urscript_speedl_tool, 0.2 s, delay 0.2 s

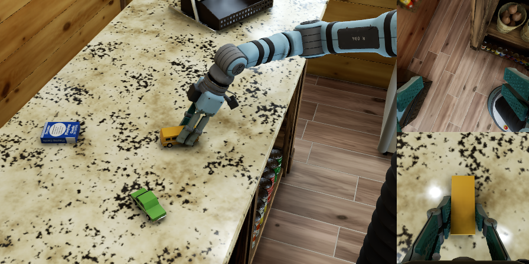R -33 856 1006, -47 87 -10, -21 0 98, 36. L 312 748 305, -42 90 -9, -6 7 100, 120. Camera 1841, 0 65 76, 100 0 0

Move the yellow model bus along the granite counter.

speedl(in_tool([0.017, -0.053, -0.121, -0.13, -0.01, 0.23]), a=5) # right
rq_move(195) # right
speedl(in_tool([0.000, 0.000, 0.000, 0.00, 0.00, 0.00]), a=5) # left
rq_move(0) # left
